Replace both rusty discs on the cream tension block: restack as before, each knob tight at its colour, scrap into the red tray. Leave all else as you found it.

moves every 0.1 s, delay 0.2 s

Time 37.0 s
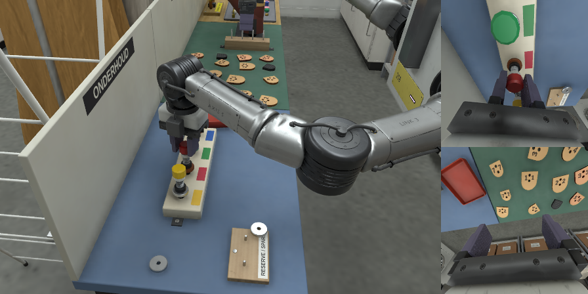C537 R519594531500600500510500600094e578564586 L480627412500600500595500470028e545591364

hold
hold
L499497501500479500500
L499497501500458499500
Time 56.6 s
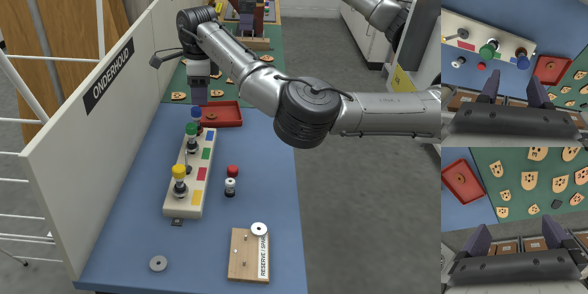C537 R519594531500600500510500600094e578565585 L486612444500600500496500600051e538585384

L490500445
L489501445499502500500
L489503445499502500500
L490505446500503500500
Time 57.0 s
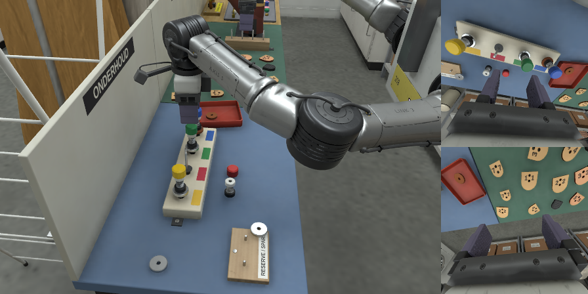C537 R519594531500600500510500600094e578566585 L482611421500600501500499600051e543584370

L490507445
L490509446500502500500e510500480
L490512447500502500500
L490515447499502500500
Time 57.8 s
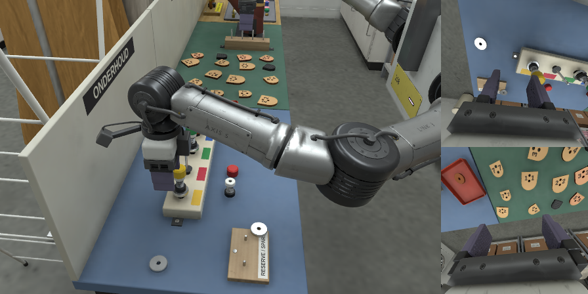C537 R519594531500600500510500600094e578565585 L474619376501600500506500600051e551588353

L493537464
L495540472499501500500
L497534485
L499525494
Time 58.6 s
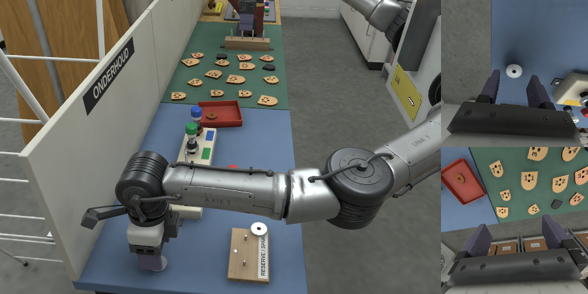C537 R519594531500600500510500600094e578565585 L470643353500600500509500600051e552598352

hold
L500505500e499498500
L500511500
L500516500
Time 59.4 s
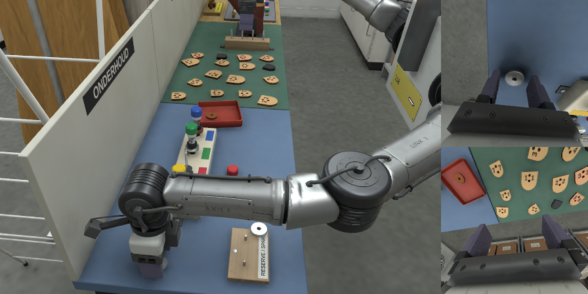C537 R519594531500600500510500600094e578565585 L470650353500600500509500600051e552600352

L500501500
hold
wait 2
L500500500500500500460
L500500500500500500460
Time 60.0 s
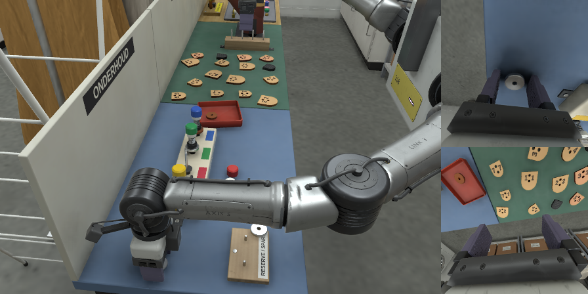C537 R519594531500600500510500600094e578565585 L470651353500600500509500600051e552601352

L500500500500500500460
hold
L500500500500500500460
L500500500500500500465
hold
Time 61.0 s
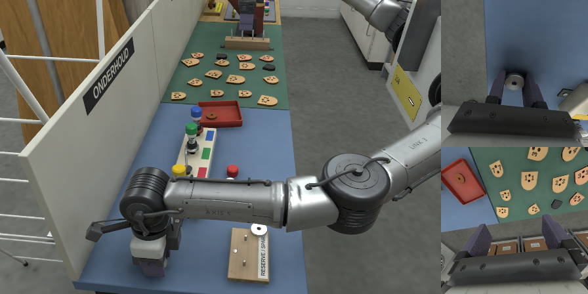C537 R519594531500600500510500600094e578565585 L470650353500600500509500600034e552601352

L502458512
L504458522
L506461533
L507467540e498485503
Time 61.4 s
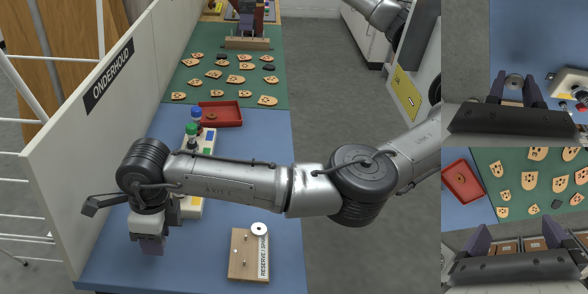C537 R519594531500600500510500600094e578565585 L471636356500600500509500600034e552596351

L507473544e498487505
L507478546e496491508
L508483549e493494511
L509487550e493494512
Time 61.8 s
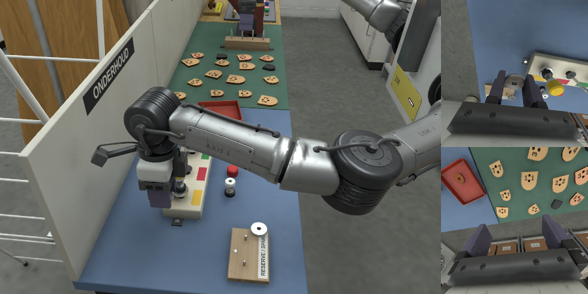C537 R519594531500600500510500600094e578565585 L473622373500600499509501600034e552590352

L509491551
L509494551
L508501550
L508508547
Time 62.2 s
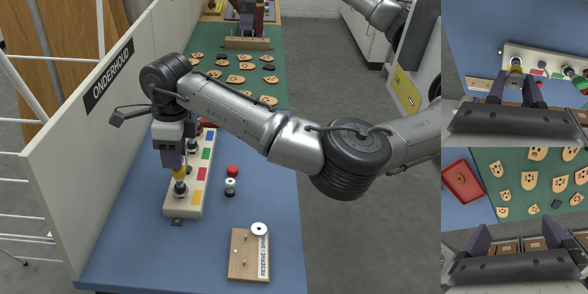C537 R519594531500600500510500600094e578565585 L477617394500600499509501600034e549587357

L506514536
L504516520
L501513507
L500507501
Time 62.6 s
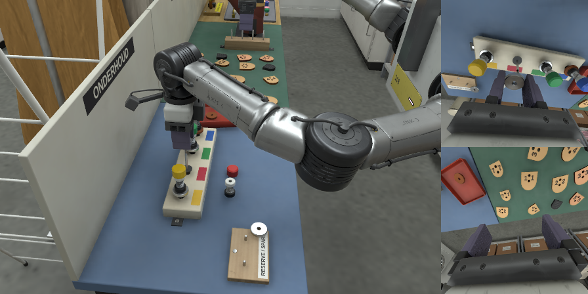C537 R519594531500600500510500600094e578565585 L480622412500600499509501600034e544590365

hold
hold
hold
hold
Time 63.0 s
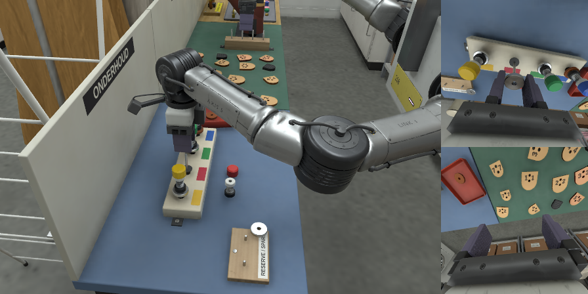C537 R519594531500600500510500600094e578565585 L480624412500600500509500600034e544591365

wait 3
L500503499
L499506499
L499508499
L500508500e500501498
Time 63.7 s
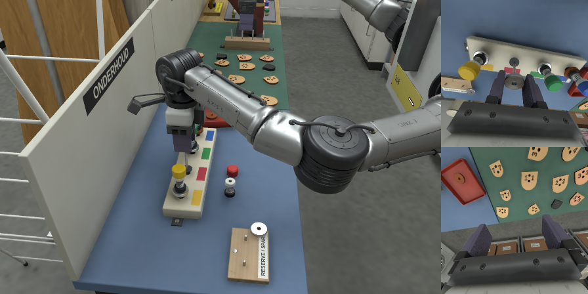C537 R519594531500600500510500600094e578565585 L479624412500600500509500600034e544591364

Le501500499
L500502500
hold
hold
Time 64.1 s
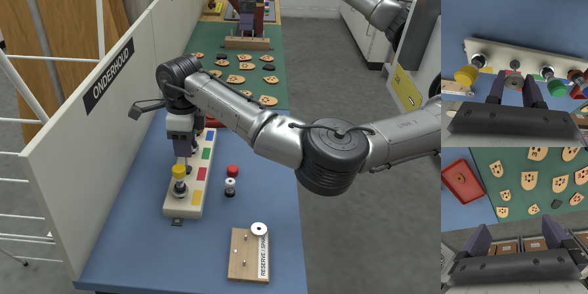C537 R519594531500600500510500600094e578565585 L479627412500600500509500600034e545592364

L500504500
L500510500
L500518500
L500522500
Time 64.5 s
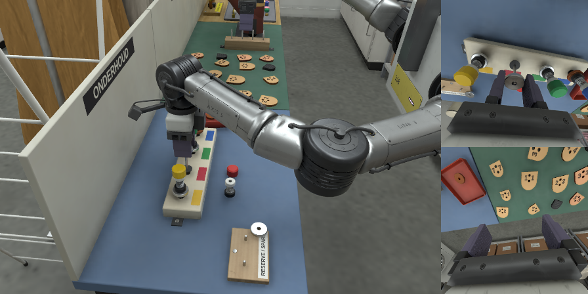C537 R519594531500600500510500600094e578565585 L479627412500600500509500600034e545593364

L500524500
L500521500
L500516500
L500510500
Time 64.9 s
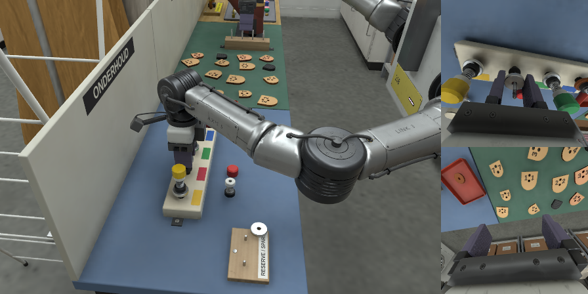C537 R519594531500600500510500600094e578565585 L479637412500600500509500600034e545598364

L500505500
hold
hold
L500501500500500500510
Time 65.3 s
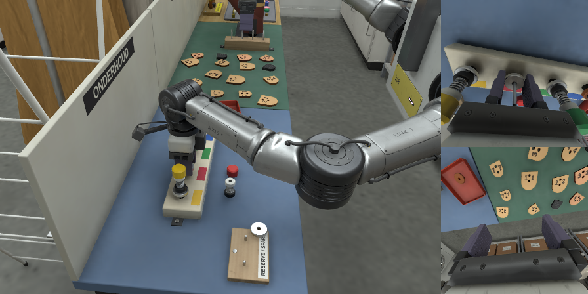C537 R519594531500600500510500600094e578565585 L479641412500600500509500600034e545599364

L500501500500500500507
hold
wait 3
L500495500
L500488500
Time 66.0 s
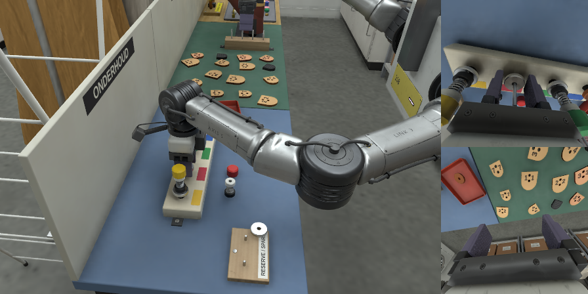C537 R519594531500600500510500600094e578565585 L479641412500600500509500600041e545599364

L500477500e499486500
L500467500e498479501
L499460500e499479502
L500460500
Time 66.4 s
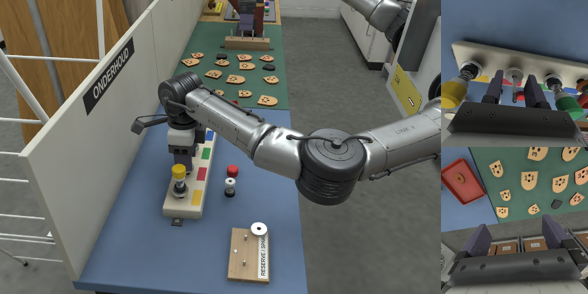C537 R519594531500600500510500600094e578565585 L480634412500600500509500600041e545597364

L508473497
L521493491
L534511486
L541522483
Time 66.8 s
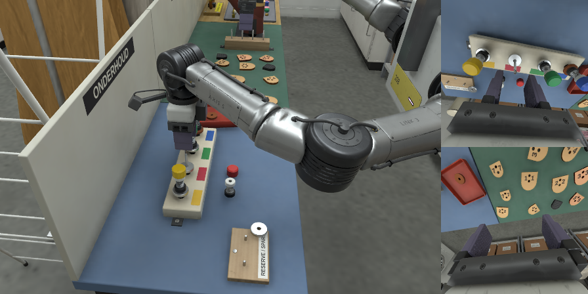C537 R519594531500600500510500600094e578565585 L481621411500600500509500600041e545589364

L541527483
L539528484e524513467
L531525488e520510475
L521521492e514508484
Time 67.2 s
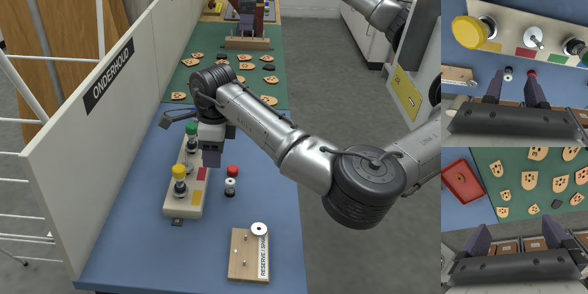C537 R519594531500600500510500600094e578565585 L498629405500600500509500600041e553595349

L511514496e507504492
hold
L500501500
hold
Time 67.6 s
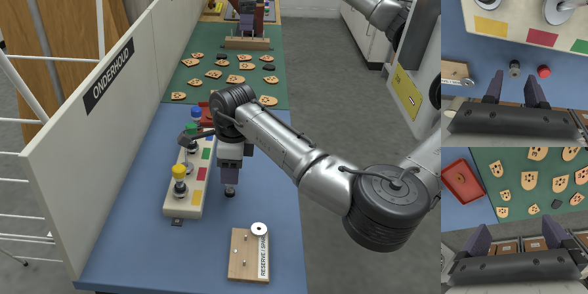C537 R519594531500600500510500600094e578565585 L506637402500600500509500600041e560598341

hold
hold
L500506500
L500512500
L500518500
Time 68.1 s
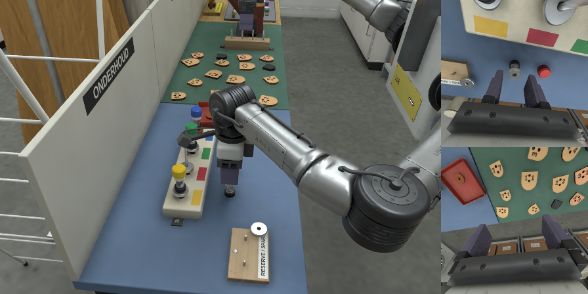C537 R519594531500600500510500600094e578565585 L506637402500600500509500600041e560598341

L500522500
L500523500
L500521500
L500516500
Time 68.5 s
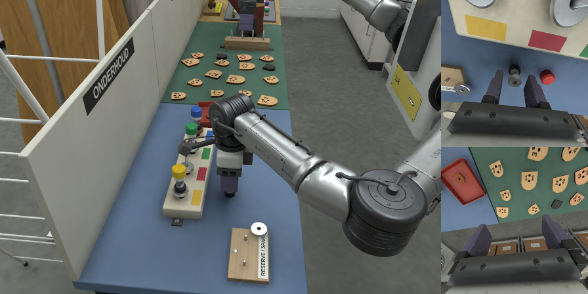C537 R519594531500600500510500600094e578565585 L505645402500600500509500600041e560602341

L500510500
L500505500
hold
hold
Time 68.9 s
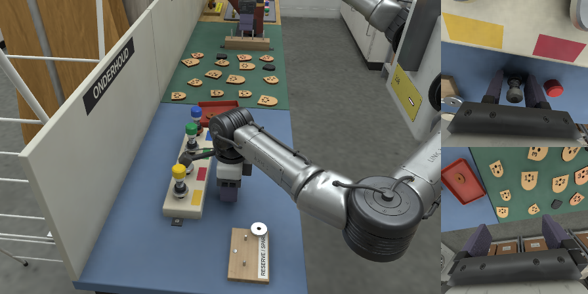C537 R519594531500600500510500600094e578565585 L506651402500600500509500600041e561604341

hold
hold
L500500500500500500460
hold
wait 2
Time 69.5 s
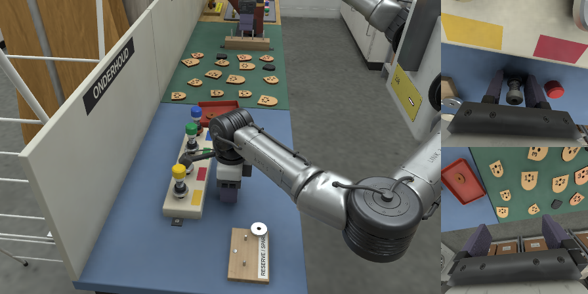C537 R519594531500600500510500600094e578565585 L505651402500600500509500600039e561604342

hold
hold
L499497500
L499493500
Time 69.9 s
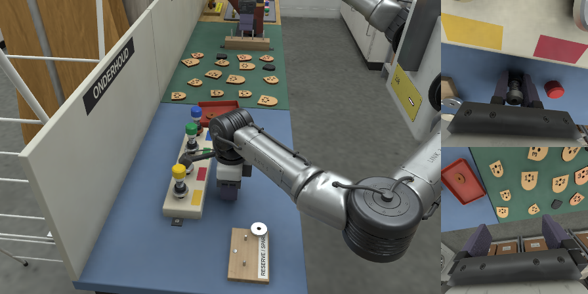C537 R519594531500600500510500600094e578565585 L505651402500600500509500600024e561604342

L497486501
L493480503
L487474506
L480470508
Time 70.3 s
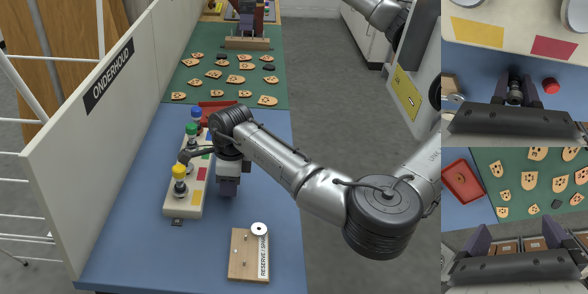C537 R519594531500600500510500600094e578565585 L505647402500600500509500600024e560603342

L475467510e484484519
L472466512e482482523
L471467513e482481525
L470470512
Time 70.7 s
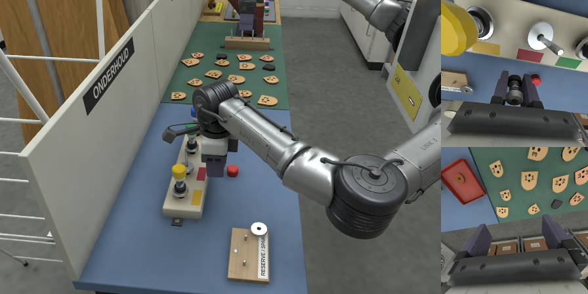C537 R519594531500600500510500600094e578565585 L496634405500600500509500600024e555598348

L472475511
L475483511
L481492508
L489502505
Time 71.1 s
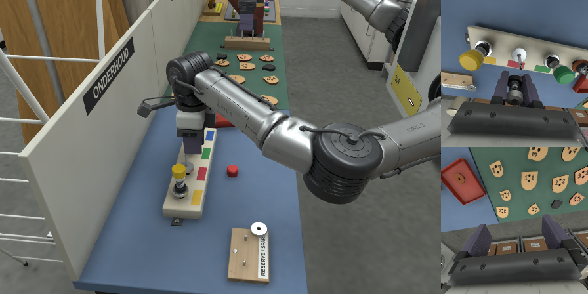C537 R519594531500600500510500600094e578565585 L484623410500600500509500600024e547591359

L496506502
L499505500
hold
hold
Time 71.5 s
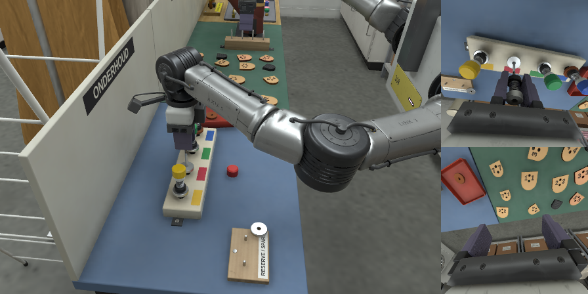C537 R519594531500600500510500600094e578565585 L480623412500600500509500600024e544590364

hold
hold
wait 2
L500503500
L500506500
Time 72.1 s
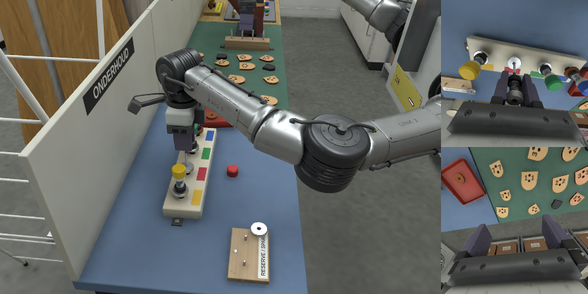C537 R519594531500600500510500600094e578565585 L480623412500600500509500600024e544590364

L500508500
L500508500
L500505500
hold
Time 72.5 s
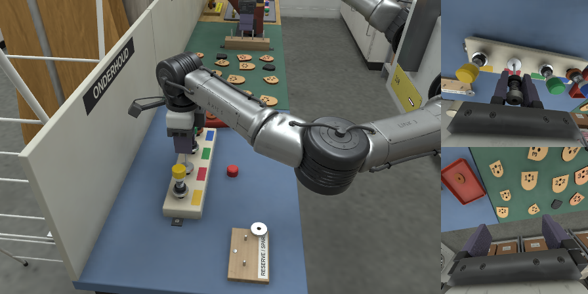C537 R519594531500600500510500600094e578565585 L480626412500600500509500600024e545592364

hold
L500505500
L500511500
L500515500
L500516500
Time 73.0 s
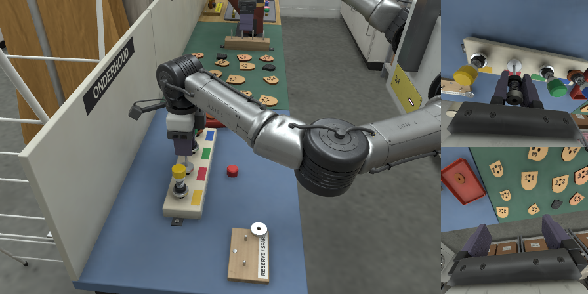C537 R519594531500600500510500600094e578565585 L480627412500600500509500600024e545593364

L500516500
L500516500
L500514500
L500511500
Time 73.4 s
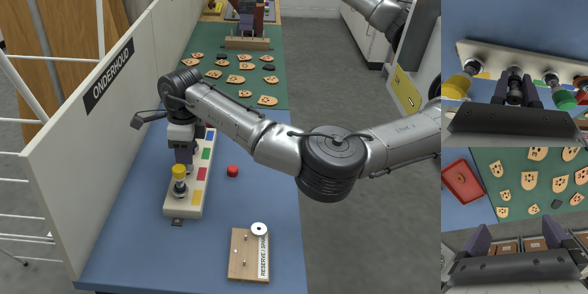C537 R519594531500600500510500600094e578565585 L480634412500600500509500600024e545596364

L500506500
hold
hold
hold
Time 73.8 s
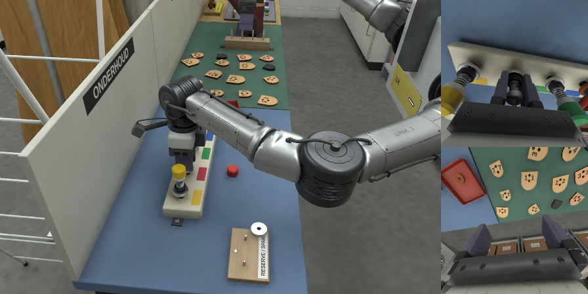C537 R519594531500600500510500600094e578565585 L480638412500600500509500600024e545598364

L500501500500500500520
hold
hold
hold
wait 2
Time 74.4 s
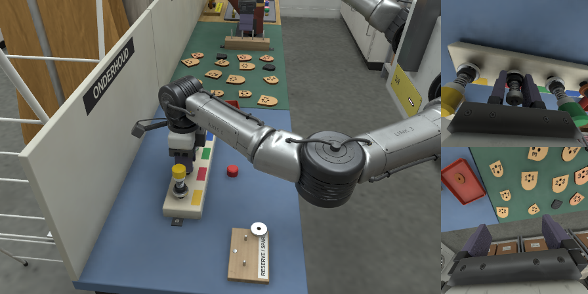C537 R519594531500600500510500600094e578565585 L480639412500600500509500600034e545598364

L500498500
L500491500
L500481500
L500467501e499482501
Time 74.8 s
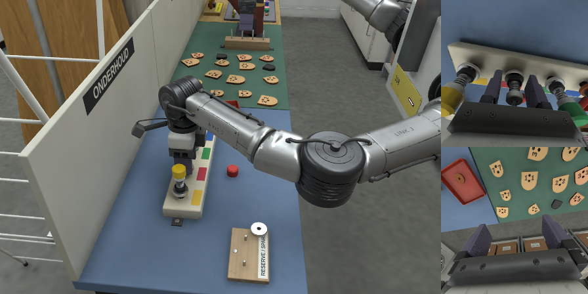C537 R519594531500600500510500600094e578565585 L480637412500600500509500600044e545598364

L500457501e498476503
L503455501e500476501
L510462502
L525485506
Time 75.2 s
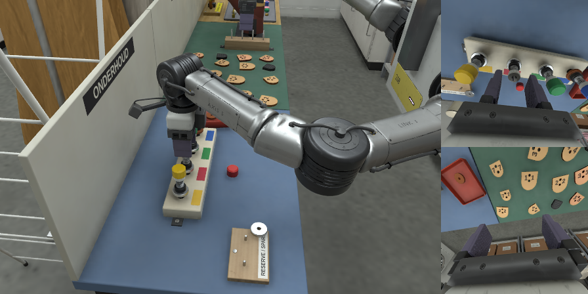C537 R519594531500600500510500600094e578565585 L480624412500600500509500600044e545592364

L537511509
L542532511
L541540510
L537544510
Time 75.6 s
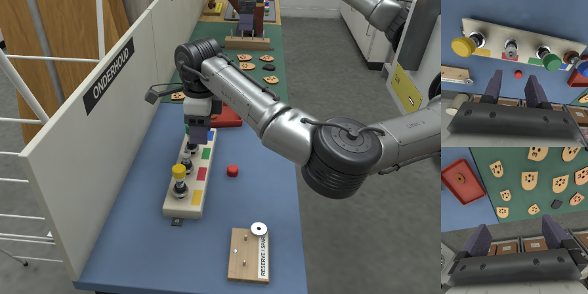C537 R519594531500600500510500600094e578565585 L491620415500600500509500600044e547589360

L532544508e509520487
L524536506e506515492
L515525504e504510495
L506512502
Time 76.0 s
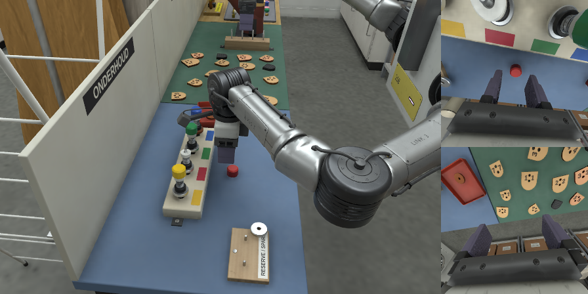C537 R519594531500600500510500600094e578565585 L505638419500600499509501600044e551598353

hold
hold
hold
hold
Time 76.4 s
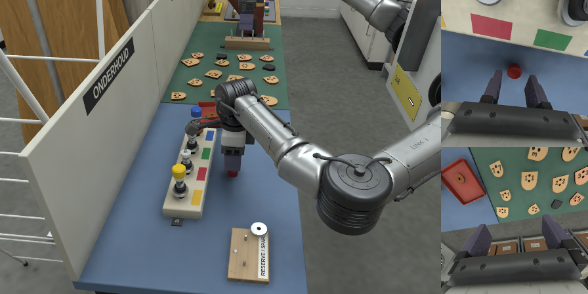C537 R519594531500600500510500600094e578565585 L508642420500600500509500600044e552601352

L500506500
L500511500
L500517500
L500518500
L500515500
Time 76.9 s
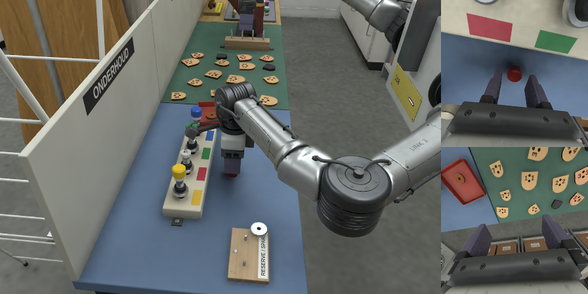C537 R519594531500600500510500600094e578565585 L508645420500600500509500600044e552602352

L499510500
hold
L500502500
hold
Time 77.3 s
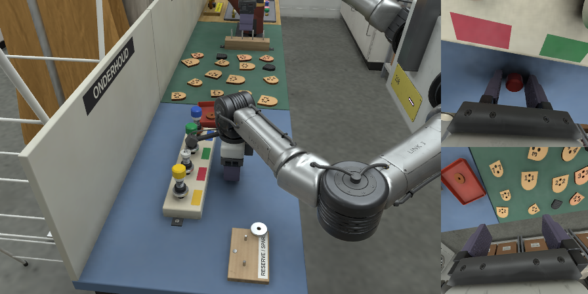C537 R519594531500600500510500600094e578565585 L507651420500600500509500600044e553605352

hold
hold
L500500500500500500460
L500500500500500500460
L500500500500500500460
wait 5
L500500500500500500465
hold
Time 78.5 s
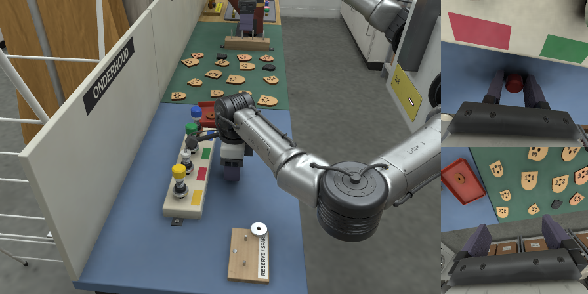C537 R519594531500600500510500600094e578565585 L508651420500600500509500600034e553605352

hold
hold
L499496499500498500500
L498488499500493500500
L493480498500481500500
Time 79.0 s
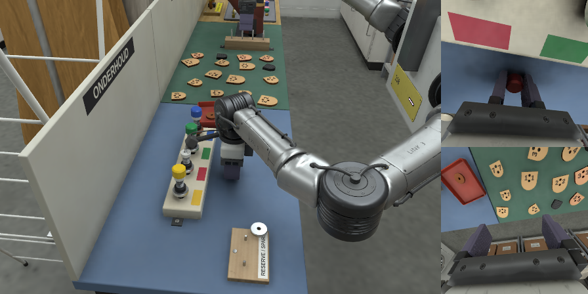C537 R519594531500600500510500600094e578565585 L508651420500600500509500600028e553605352

L487475497500465500500
L482473496500453500500e496487504
L481475495500447500500
L481477495500446500500
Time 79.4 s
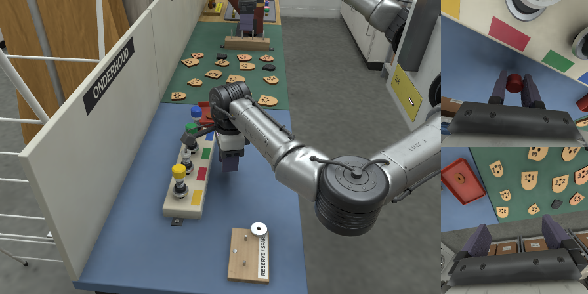C537 R519594531500600500510500600094e578565585 L504643419500600500473500596028e552602352

L482479495500446500500
L482480495500445500500
L481481495500445500500e494489509
L480481495500445501500e495488508
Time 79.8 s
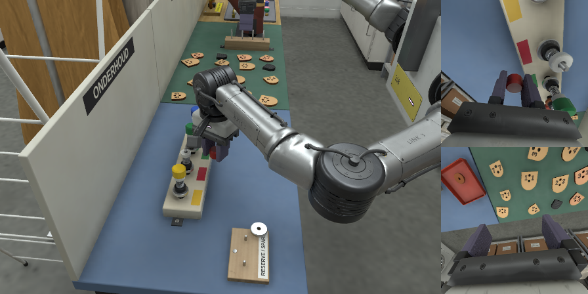C537 R519594531500600500510500600094e578565585 L496633416501600500413500550028e550598355

L479481494499445501500e494488510
L477481494500448500500
L475480493500452500500
L478487495500463500500e492501515
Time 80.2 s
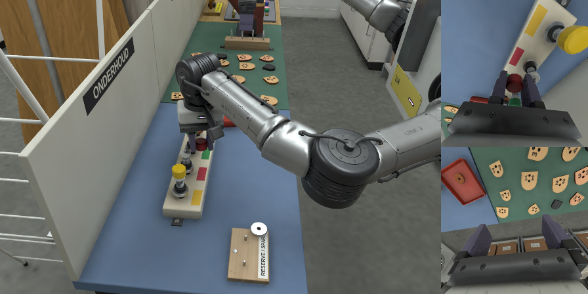C537 R519594531500600500510500600094e578565585 L488625414500600500404500473028e547594359

Re499501500 L486501497499480500500e494524515
L495509499499492500500e497532511
L500508499e499521506
hold
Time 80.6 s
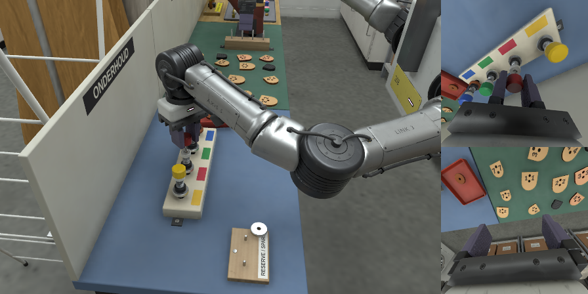C537 R519594531500600500510500600094e578566585 L480622412501600500424501435028e544596366

hold
hold
hold
hold
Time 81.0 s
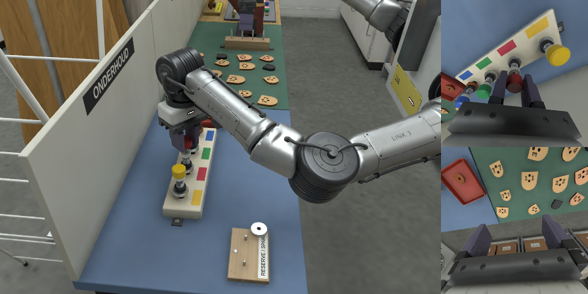C537 R519594531500600500510500600094e578566585 L480623412500600500425500434028e544601367

hold
hold
L500502500
L501505500
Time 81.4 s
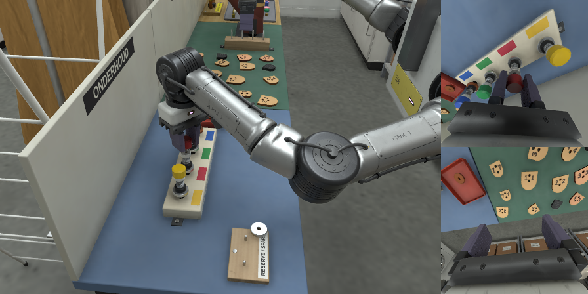C537 R519594531500600500510500600094e578566585 L480623412500600500425500434028e544601367

L501508500
L500508500
L500507500
L500507500500504500500
